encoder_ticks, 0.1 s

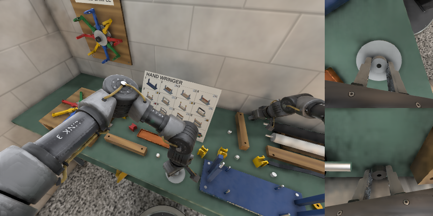R joints 76 52 -109 56 -34 5 101, 646 -573 18, 44 -1 -90, 1 100 0, 30. L joints 83 -16 -117 100 -66 -10 55, 330 -62 18, 0 0 -100, -49 87 0, 31. Torso joints 821. Base. Head 0 47. Camera 130 0 666, 68 0 -73, 0 -100 0
2909,2644,813,2680,1658,2101,3196,30,2998,1865,714,3187,1296,1929,2668,31,821,0,0,2048,2047,2584

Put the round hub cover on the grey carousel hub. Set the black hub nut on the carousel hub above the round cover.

2924,2655,816,2699,1643,2094,3196,0,3010,1867,726,3201,1288,1936,2679,0,821,0,0,2048,2048,2584
